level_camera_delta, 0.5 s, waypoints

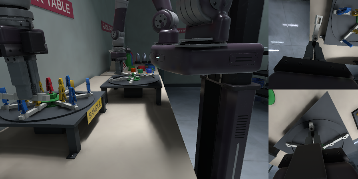R -96 159 985, -1 100 0, 58 1 81, 10. L -221 85 318, 1 100 0, 21 0 98, 11. Base. Camera 291, -1 27 96, 100 3 0

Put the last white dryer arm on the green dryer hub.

R502512500500500500490 L500500501501500500489 B500500500
